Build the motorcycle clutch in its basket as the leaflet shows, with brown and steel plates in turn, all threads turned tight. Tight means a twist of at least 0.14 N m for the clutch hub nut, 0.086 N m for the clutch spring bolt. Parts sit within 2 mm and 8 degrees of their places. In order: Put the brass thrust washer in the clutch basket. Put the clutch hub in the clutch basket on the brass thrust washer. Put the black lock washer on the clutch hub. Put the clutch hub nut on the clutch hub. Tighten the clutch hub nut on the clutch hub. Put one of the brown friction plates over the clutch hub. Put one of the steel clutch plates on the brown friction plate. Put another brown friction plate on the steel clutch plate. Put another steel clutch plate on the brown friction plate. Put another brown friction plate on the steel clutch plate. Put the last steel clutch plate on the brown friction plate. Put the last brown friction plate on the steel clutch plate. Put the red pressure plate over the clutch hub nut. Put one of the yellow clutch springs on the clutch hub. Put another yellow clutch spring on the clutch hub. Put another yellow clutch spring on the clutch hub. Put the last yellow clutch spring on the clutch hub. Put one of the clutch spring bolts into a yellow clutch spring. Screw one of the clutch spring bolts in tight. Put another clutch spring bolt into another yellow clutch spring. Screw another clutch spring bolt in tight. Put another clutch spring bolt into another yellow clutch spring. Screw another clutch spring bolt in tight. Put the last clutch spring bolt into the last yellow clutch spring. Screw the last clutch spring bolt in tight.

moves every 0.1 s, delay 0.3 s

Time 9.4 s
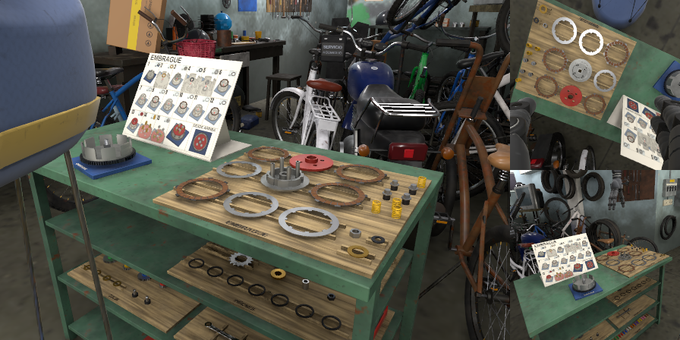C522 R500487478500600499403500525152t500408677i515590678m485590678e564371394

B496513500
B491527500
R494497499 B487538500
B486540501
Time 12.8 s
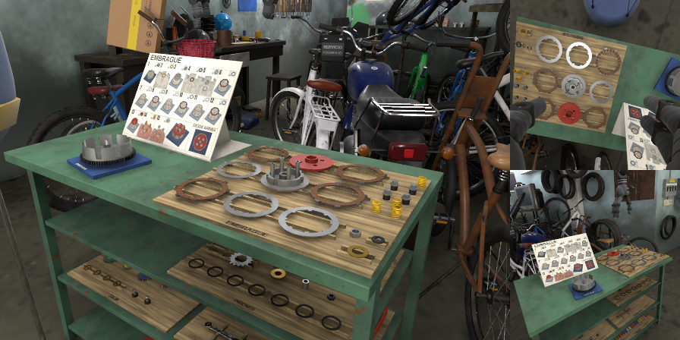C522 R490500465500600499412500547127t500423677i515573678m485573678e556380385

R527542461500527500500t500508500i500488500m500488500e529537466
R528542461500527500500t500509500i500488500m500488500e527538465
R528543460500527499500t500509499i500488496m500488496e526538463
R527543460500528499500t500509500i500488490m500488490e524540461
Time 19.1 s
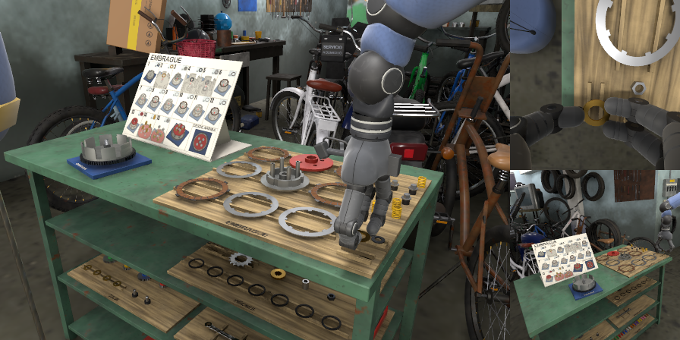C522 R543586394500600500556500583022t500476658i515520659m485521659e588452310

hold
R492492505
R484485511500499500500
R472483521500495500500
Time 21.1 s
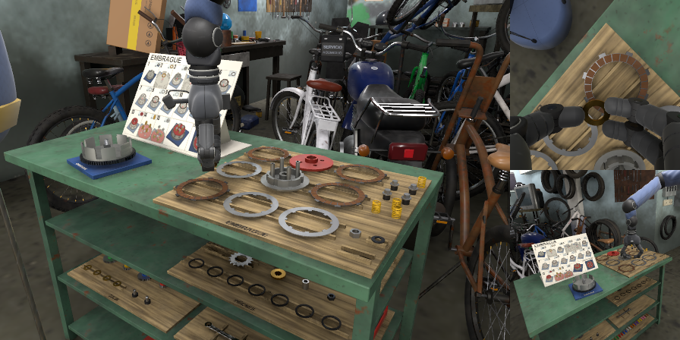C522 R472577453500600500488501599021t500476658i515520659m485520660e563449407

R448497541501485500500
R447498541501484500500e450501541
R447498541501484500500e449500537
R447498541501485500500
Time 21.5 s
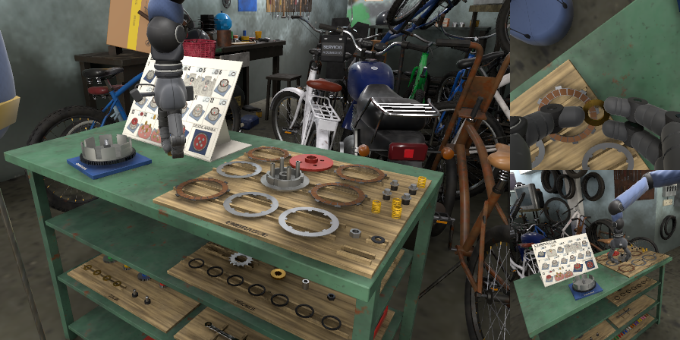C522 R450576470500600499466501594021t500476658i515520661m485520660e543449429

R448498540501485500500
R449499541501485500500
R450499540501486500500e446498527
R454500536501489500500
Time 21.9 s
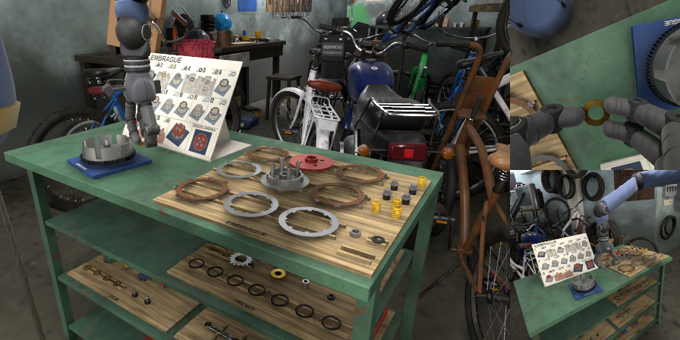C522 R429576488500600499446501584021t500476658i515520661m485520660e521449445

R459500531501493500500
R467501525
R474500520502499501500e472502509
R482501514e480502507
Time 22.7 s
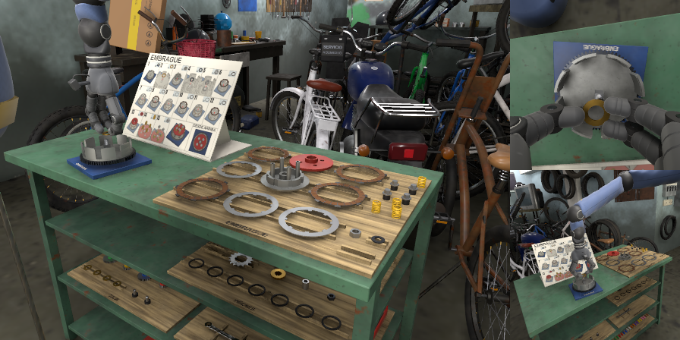C522 R399578512500600500430500571021t500476658i515520661m485520660e485449461

hold
R498500499
R497506496
R495512493500501499500
R496516494
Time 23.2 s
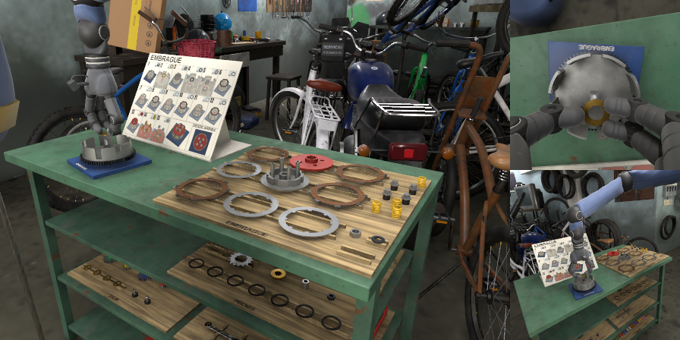C522 R398578513500600500430500571021t500476658i515520661m485520660e484450461

R498516497
R500512499
R499508499
hold
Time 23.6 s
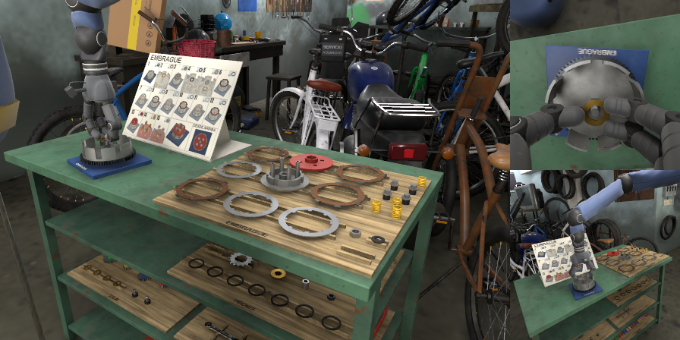C522 R397582511500600500431500572021t500476658i515520661m485520660e483454461

R499501499
hold
hold
Ri500498499m500499499
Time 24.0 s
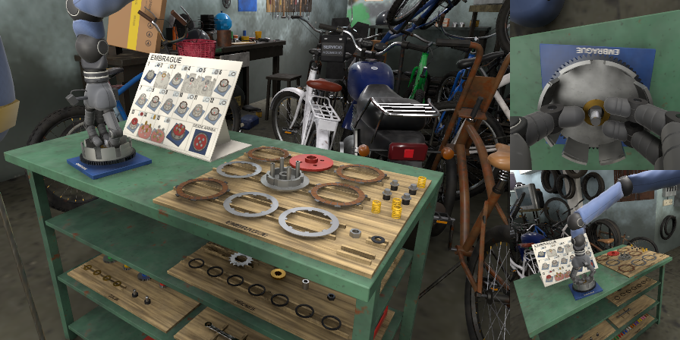C522 R397587511500600500431500572021t500476658i515520661m485520660e482456461

Rt500501500i500499500m500499500
Rt500499500i500501500m500501500
Rt500498500i500503500m500502500
Rt500496500i500504500m500504500
Rt500495500i500505500m500505500
hold
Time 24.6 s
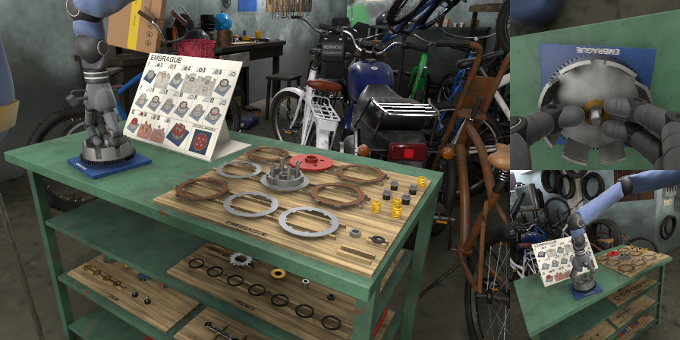C522 R397587511500600500431500572022t500476658i515520661m485520660e482457461

Rt500496500
hold
Rt500496501m500502500
R499498499
R499493499500500500500t500495501i500502500
R499487498t500495501
R499481499t500498501i500502500m500501500e501487500
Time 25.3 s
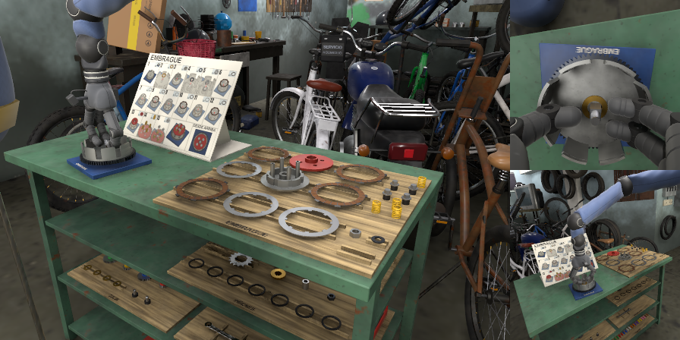C522 R397587511500600500431500572029t500473657i515524661m485524660e482456461

R498478499t500503500e502486499
R498478500t500504500i500500499
R499483499
R499489500
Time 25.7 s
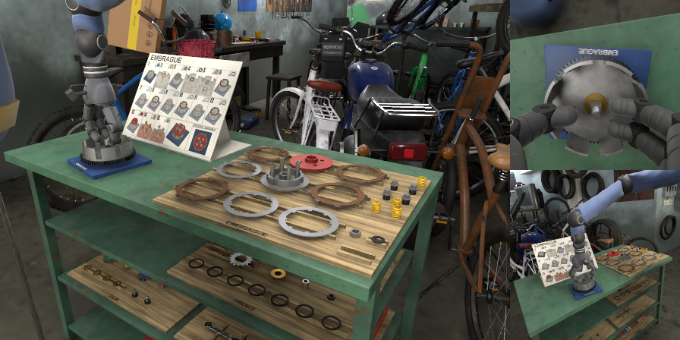C522 R397582511500600500430500572036t500468659i515526661m485526660e483453461

Rt500501500
hold
hold
R508494496t500495500i500505500m500505500
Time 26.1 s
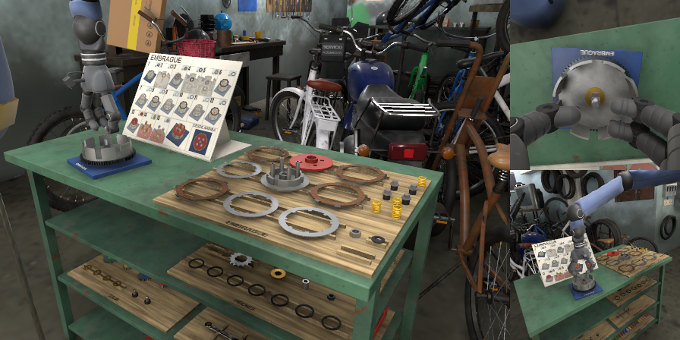C522 R397575511500600500431500572032t500472658i515526660m485526660e484449461

R519489493t500490504i500513508m500513508
R533488489t500486513i500519518m500519518
R543491486500499500500t500476517i500525516m500525516e541491487
R553494483t500473513i500520508m500520508e549490482
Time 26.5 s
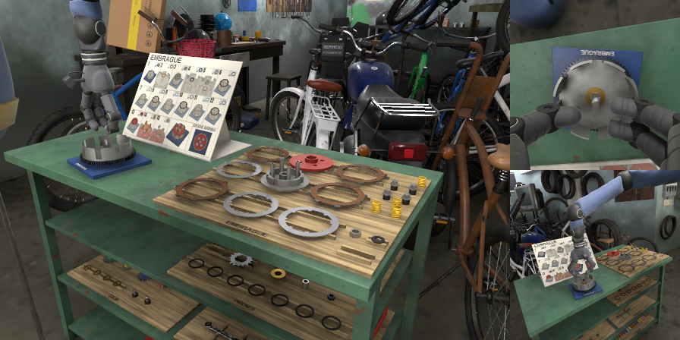C522 R398575511500600500431500572033t500471659i515527660m485527660e485449461

R558495481500499500500t500477505i500519502m500519502e551491478
R561497480499499500500t500487501i500512501
R562496481499499500500
R562498480499499500500m500502500e550497470
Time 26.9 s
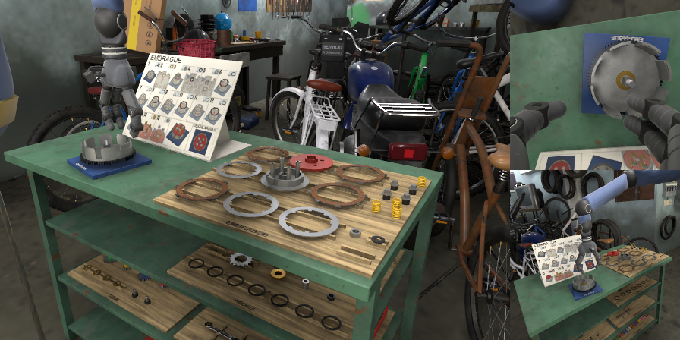C522 R416571506500600501430499571085t500446676i515554677m485554678e502444455

R562499479500499500500e549496467
R561499480500499500500e548495465
R561499480e546498463
R562498481500499499500e542496463
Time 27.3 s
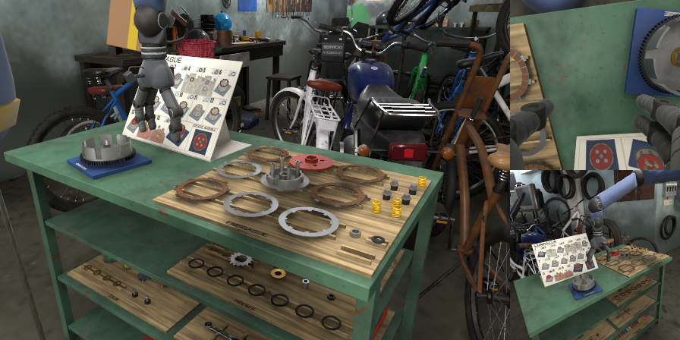C522 R442570497500600501429499570110t500433677i515565678m485566678e525442443

R562500480e542498460
R561500480499498500500e539500459
R562502479e538499457
R562503480500499500500e534501457
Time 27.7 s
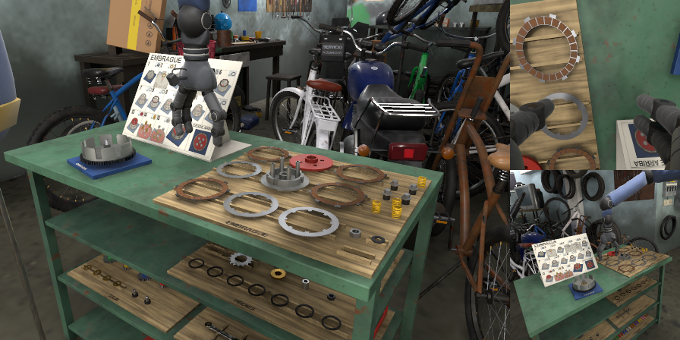C522 R468571489499600501428499569110t500433677i515565678m485565678e545439427

R559504482e531501458
R553509482500499499500e525507464
R546509485e519506471
R536513488e514508478
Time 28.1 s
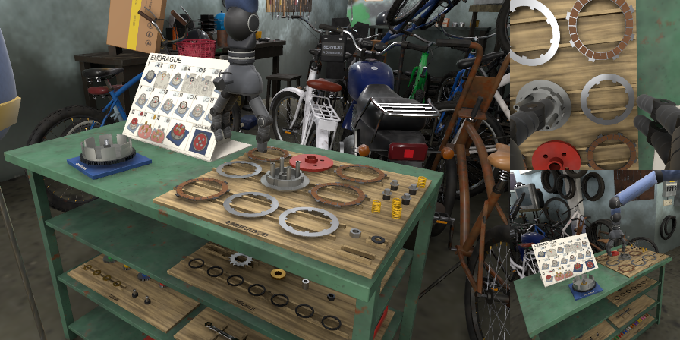C522 R495571481499600501426498568110t500433677i515566678m485565678e561438408

R527516491e510509484
R515515494
R507511497
hold
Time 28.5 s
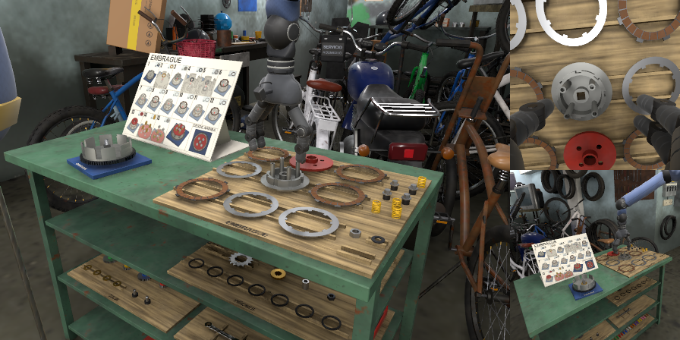C522 R515576475499600501426499567110t500433677i515566678m485565678e570440395

R500501499
hold
hold
R497508498
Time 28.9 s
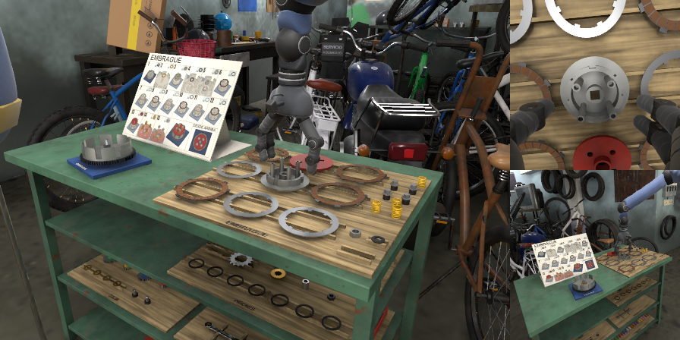C522 R519582473499600501426499567110t500433677i515566678m485565678e572443393

R495517497
R495518498
R497512499
R499506499
R499501499
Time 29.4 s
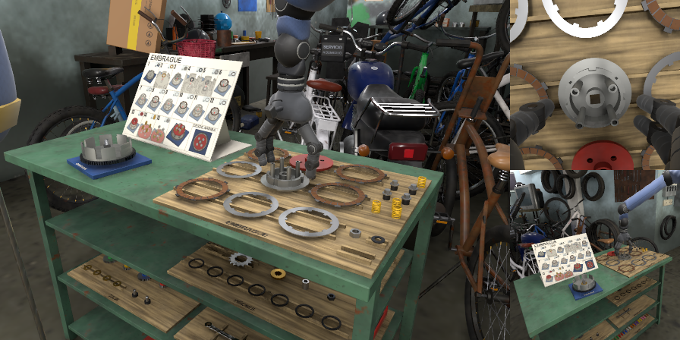C522 R519586473499600501426499567110t500433677i515566678m485565678e571445394

hold
hold
Rt500513500i500489500m500509500
Rt500523500i500480500
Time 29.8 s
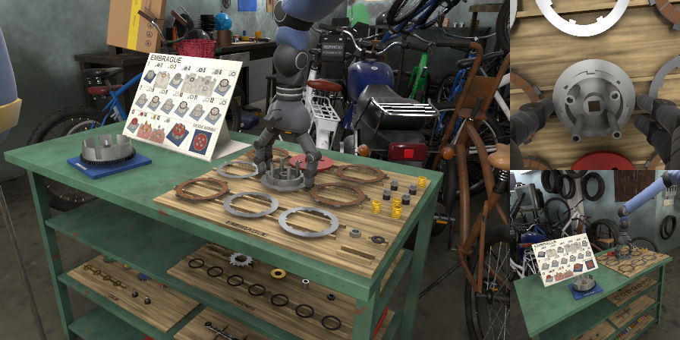C522 R518590473499600501426499567110t500433677i515566678m485565678e571448395

Rt500522500i500480500m500508500
Rt500525498i500485500m500507500
Rt500525498i500480499m500507500
Rt500526497i500479498
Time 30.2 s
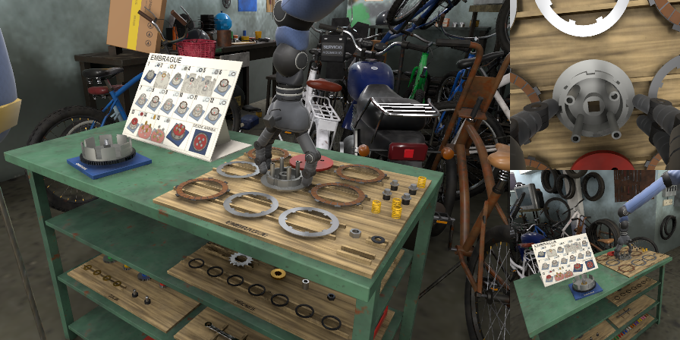C522 R518589473499600501426499567098t500444677i515556678m485572678e571448395

Rt500527496
Rt500527495
hold
Rt500524495
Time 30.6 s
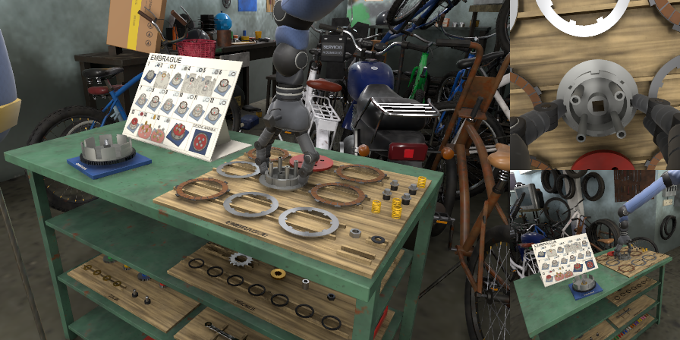C522 R518589473500600501426499567096t500451678i515559679m485580678e571448395

hold
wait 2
R498498500
R498493500
R499485500e502492496
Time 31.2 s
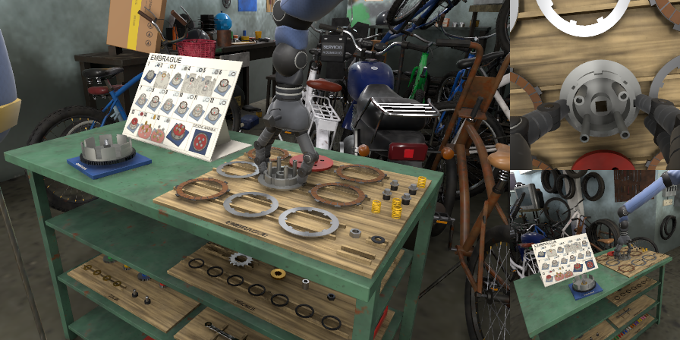C522 R518589473500600500426500567094t500455678i515563679m485581678e570447395

R499475499
R498469499
R498471499
R499478499
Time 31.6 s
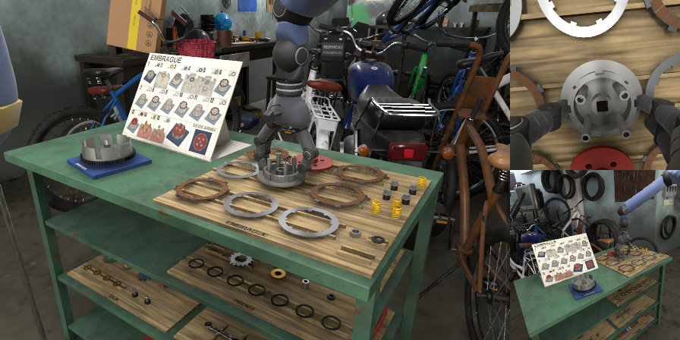C522 R518586473500600501426499567094t500456678i515564678m485581678e571446394

R499487500
hold
hold
R492490502
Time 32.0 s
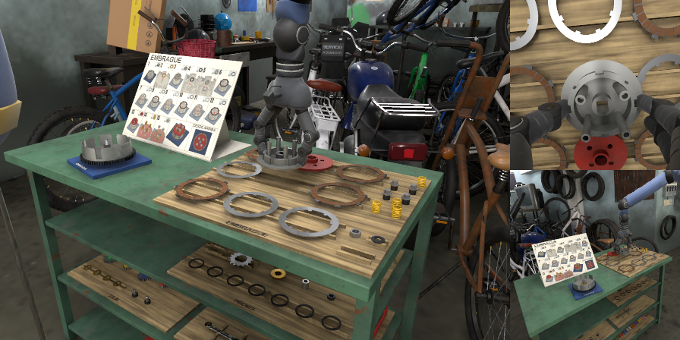C522 R518576473499600501426499567094t500456678i515564678m485581678e572441391

R483483504e494492510
R470481509500501500500e488492520
R459485512499502500500e483495528
R448489515499503500500e477499536
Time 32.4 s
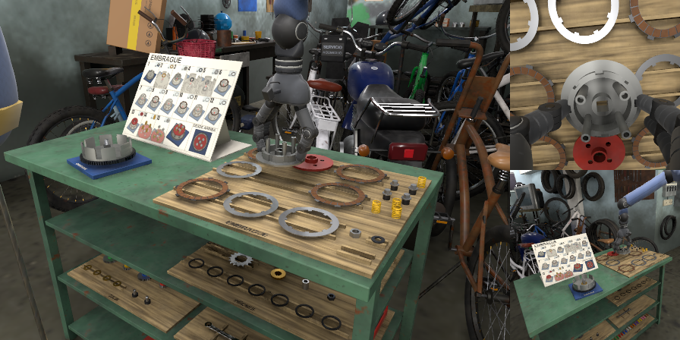C522 R517574473499600501426499567094t500456678i515564678m485581678e572440392

R442491517500503500500e473501539
R439492519500503500500e470502541
R438496517500504500500e465504543
R437496518500504500500e465504541
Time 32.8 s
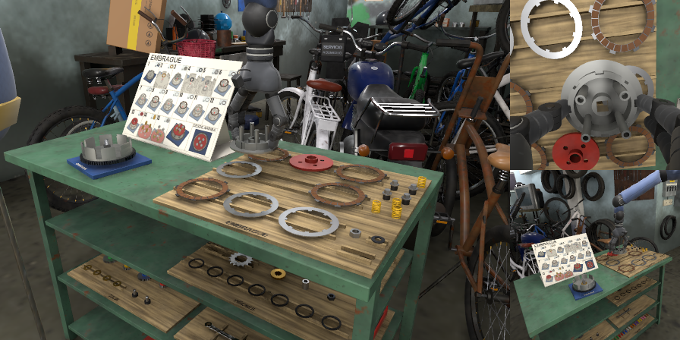C522 R499569479500600500428500569094t500456678i515564678m485581678e565437403

R438497518500503500500e462506540
R438497519500503501500e459506539
R438497519501504501500e459506536
R438498518501504500500e455507536
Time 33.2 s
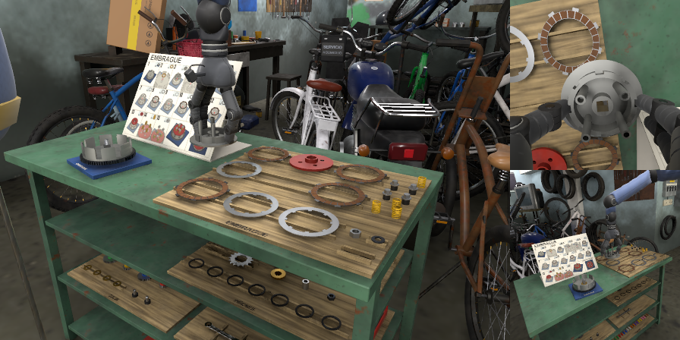C522 R473568487500600500432500573094t500456678i515564678m485581678e551437421

R438499518500503500500e453507535
R437498518500503500500e451508533
R438498519501504500500e450509530
R439501518501504500500e451511527
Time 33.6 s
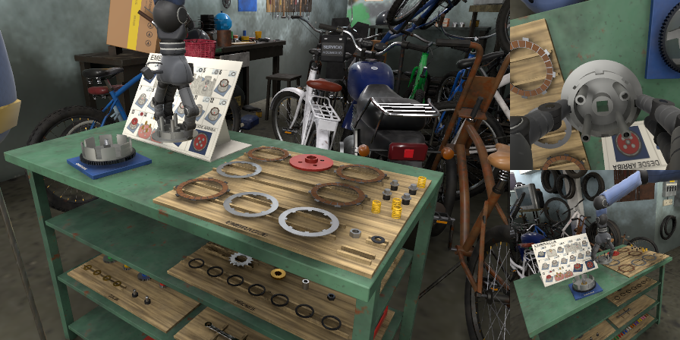C522 R448568495500600500436500577094t500456678i515564678m485581678e532439438

R441500518501503501500e450508524
R446502515500502501500
R453502513500502500500e453499518
R462503511e459492514
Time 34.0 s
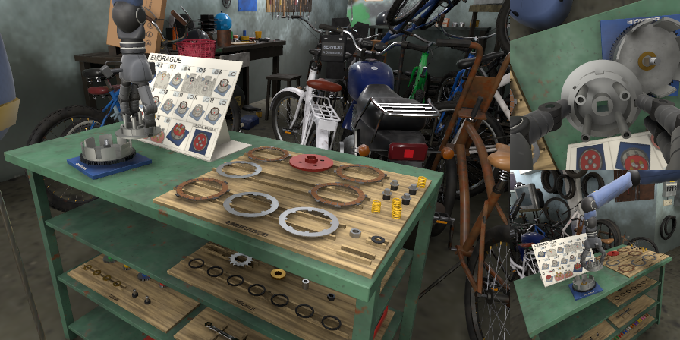C522 R419568504500600499440501580094t500456678i515564678m485581678e505443454

R469503510e468495510
R479506505e480506506
R487504503e489505504
R494503501
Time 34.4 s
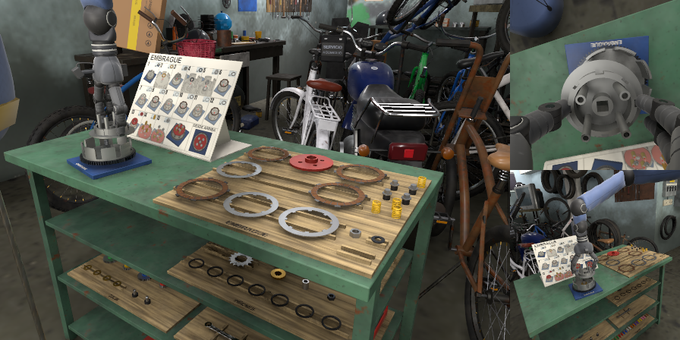C522 R404570509501600499442501581094t500456678i515564678m485581678e491441459

hold
R499500499501500500500
R499497499
hold
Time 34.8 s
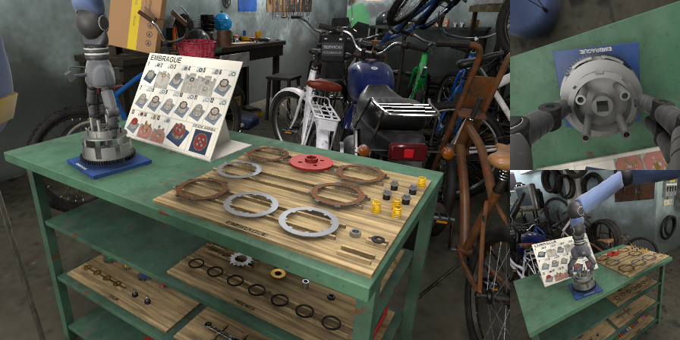C522 R399573510501600499442501581094t500456678i515564678m485581678e484442461

hold
hold
R500507500
R500515500
R500517499
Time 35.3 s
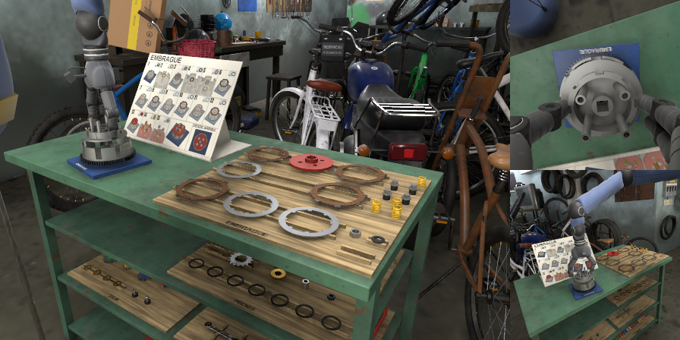C522 R399573510501600500442501581094t500456678i515564678m485581678e485443461

R499511499
R499505499
hold
Rt500500497
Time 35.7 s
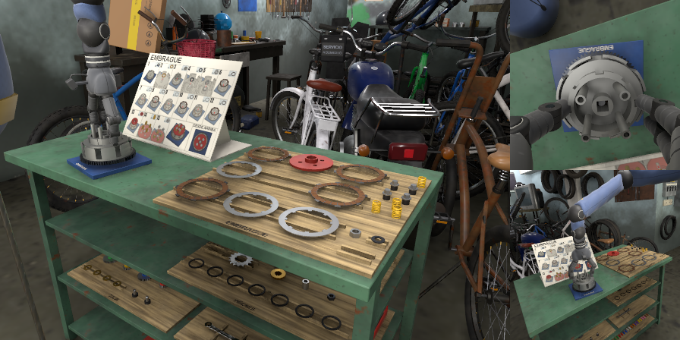C522 R400578511501600500442501581094t500456678i515564678m485581678e484446461

Rt500500495
Rt500489497i500506500
Rt500485499i500512499
R500500497t500482502i500516498
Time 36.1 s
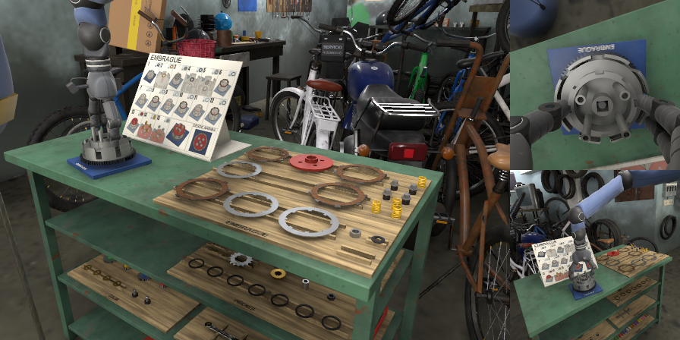C522 R400579510500600500442500581094t500456678i515564678m485581678e484447461

R500500498t500483503i500519497
Rt500485503i500520496
Rt500484503i500520496
R500502498t500481502i500520496
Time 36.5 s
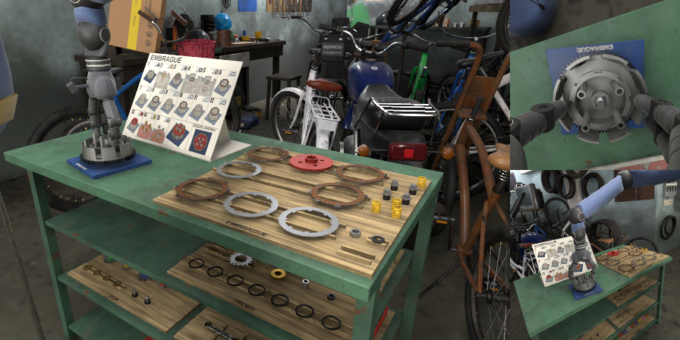C522 R399579511500600500442500581098t500451675i515563679m485581678e484447461

Rt500479501i500520496
Ri500520496
hold
hold
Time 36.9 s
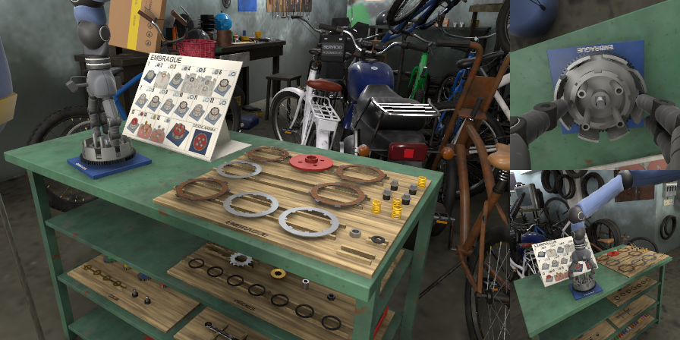C522 R399578511500600500442501581098t500452678i515565678m485581678e484447461

R500497497
R500490497
R500481497
R500476497i500488502e502485499
R499476499e501483499
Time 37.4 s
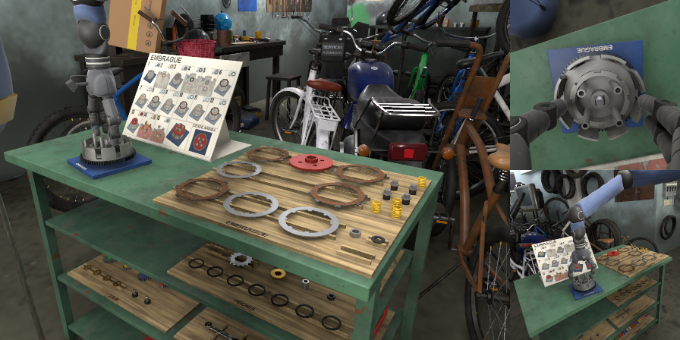C522 R399577511500600500442500581107t500449679i515576677m485581678e484447461

R499481499
R499489500t500499500
R499495500
hold
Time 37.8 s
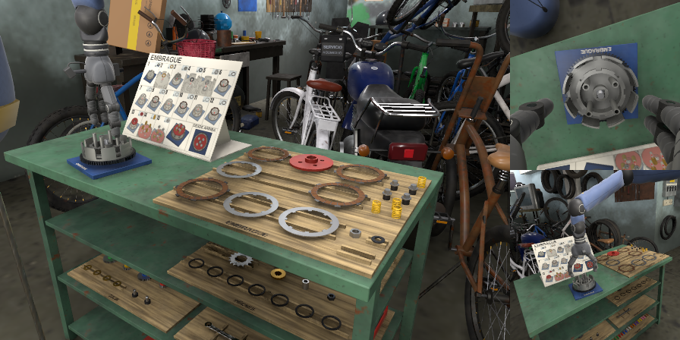C522 R400569510500600500442500581122t500431679i515571677m485581678e486441460

hold
R508500492t500499498i500495500m500496500
R519501485500499500500t500507498i500487500m500488500
R531502478500494500500i500487500m500488500
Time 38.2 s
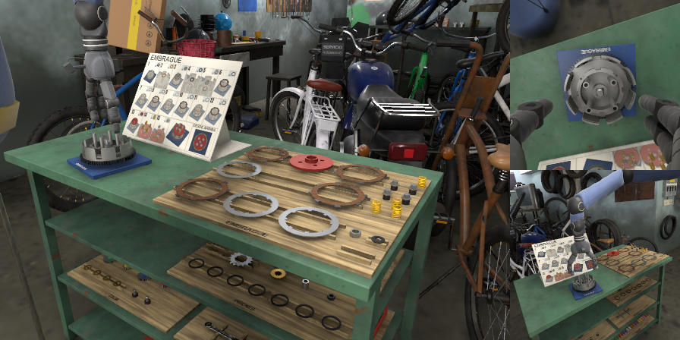C522 R400567510500600500442500581122t500431679i515568678m485581678e486439460

R538503473500488500500t500507499i500487500m500488500e537496487
R545504468499483500500t500504500i500487499m500488500e543494483
R550504465499481500500t500504500i500488494m500488500e547492479
R553505462499481500500t500506500i500488489m500488500e550494475
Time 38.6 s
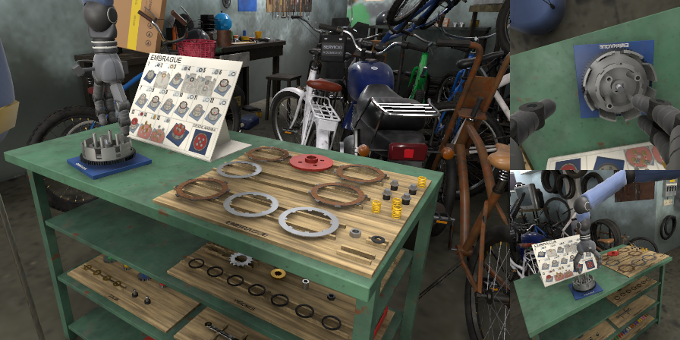C522 R409568504501600500437500578104t500436677i515557678m485570678e494439458

R553503463500481500500t500508500i500487484m500488500e551494472
R553504462500481500500t500509500i500488488m500488498e549494470
R554504462499481499500t500509499i500489493m500488492e548494468
R553504463499481499500t500511491i500490498m500488487e546496466
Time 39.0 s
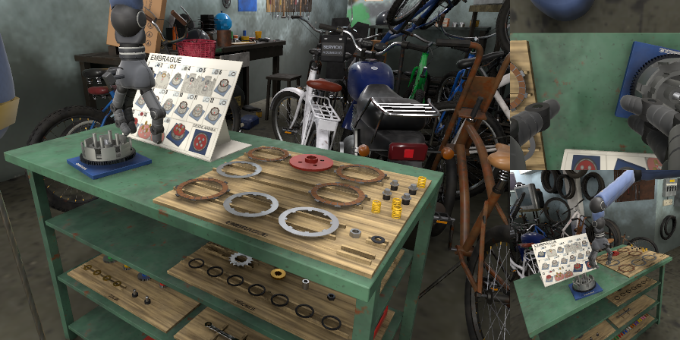C522 R431570489500600500419500558083t500442677i515540669m485555678e514435449

R553504463499480499500t500512487i500495500m500488485e546496463
R553504462499480500500t500512484i500495500m500489489e546496459
R553504463499481500500t500511490m500490495e544497457
R554504463499481499500t500508495m500491499e544498454
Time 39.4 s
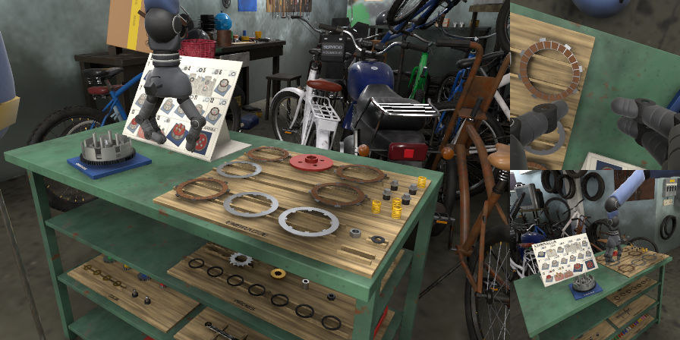C522 R454572474500600501406500533054t500455672i515526660m485538668e535432435

R554504462499481499500t500506499m500495500e541499452
R553504462500481499500t500505500m500495500e541499448
R553504463500481499500t500504500e539501445
R554504462500481499500t500503500m500500499e537502441
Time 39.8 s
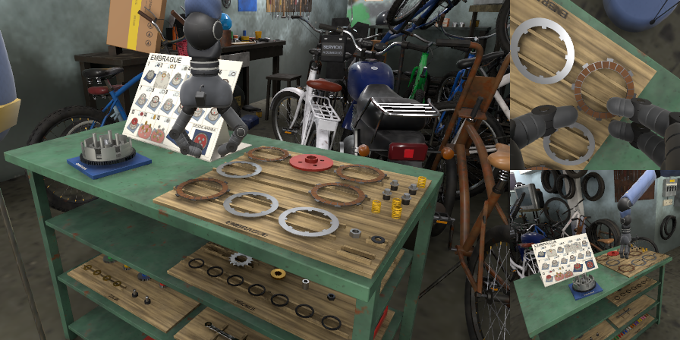C522 R477574458500600500400500505033t500469659i515523660m485526660e554430417

R553505462499481499500t500504499i500498499m500499499e534502440
R553504463499480499500t500503500i500499500m500499500e531503438
R553505463499480499500t500501500i500498500m500498500e528505436
R553506463500481499500t500501500i500501500m500499500e526507431
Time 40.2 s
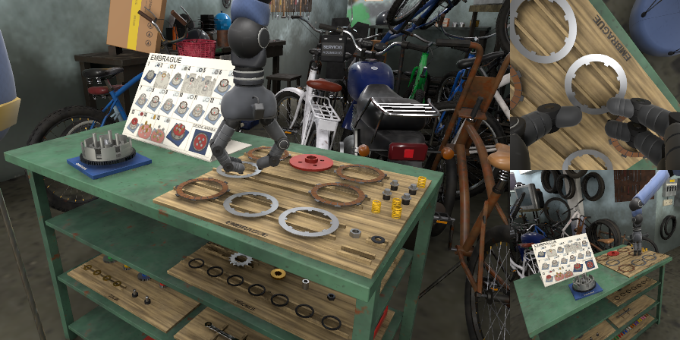C522 R499577442500600500403500477027t500473659i515523660m485524660e570430393

R553506463500481499500i500501500e522510430
R552507463500481499500e518512430
R551508464499482499500e514517433
R546508468499486499500e511525433
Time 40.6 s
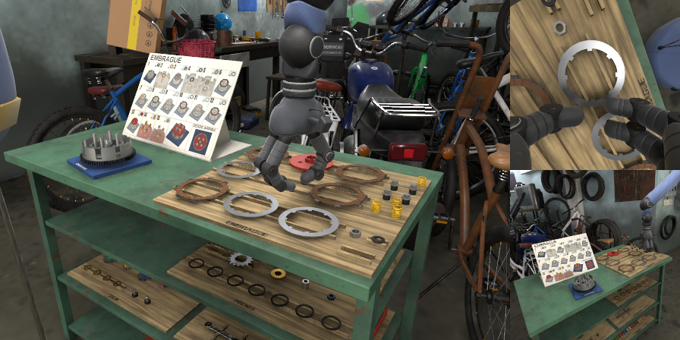C522 R522579427500600500413500450024t500476658i515522660m485522660e582431366

R540508471500491499500e507532437
R532509476e504530449
R525508482
R516508488
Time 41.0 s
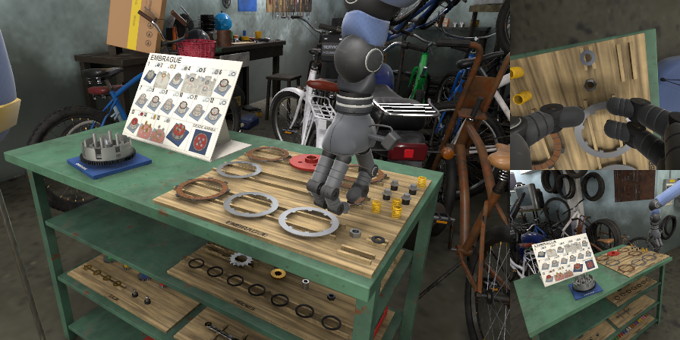C522 R543583413499600500427499432024t500476658i515522660m485522660e589439336

R509506494
R503504496
hold
Re499508497
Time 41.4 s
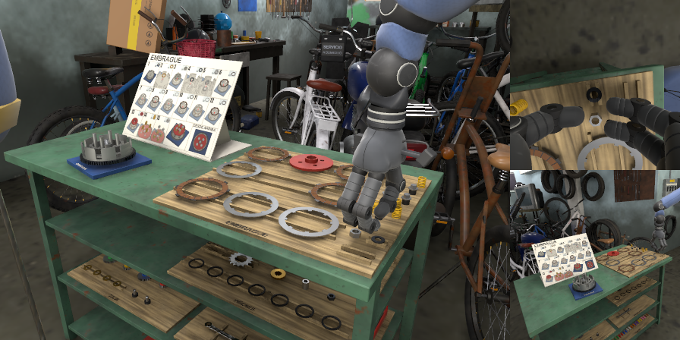C522 R553587406500600500428500430024t500476658i515522660m485522660e589447320

R499498500
Re499505497
hold
hold
